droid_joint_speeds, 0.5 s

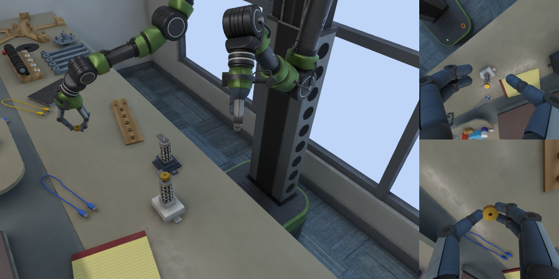R joints 1 34 48 -23 -47 -143, 718 -265 110, 0 0 -100, -89 47 0, 19, tips 0 -18 145, 12 18 146, -12 18 147. L joints 5 4 136 -29 -107 -151, 443 301 355, 0 0 -100, 64 77 0, 55, tips 0 37 134, 12 -35 135, -12 -36 135. Torso joints 722. Base. Camera 904 810 848, -46 -62 -63, -81 59 1

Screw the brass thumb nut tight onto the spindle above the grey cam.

[0.00, -0.01, 0.01, 0.00, -0.01, -0.01, 0.97, 0.000, 0.000, 0.000, 0.000, 0.000, 0.000, 0.000, 0.000, 0.000, 0.00, 0.00, 0.00, 0.00, 0.00, 0.00, 0.56, 0.000, 0.000, 0.000, 0.000, 0.000, 0.000, 0.000, 0.000, 0.000, 0.090, 0.000, 0.000, 0.000]
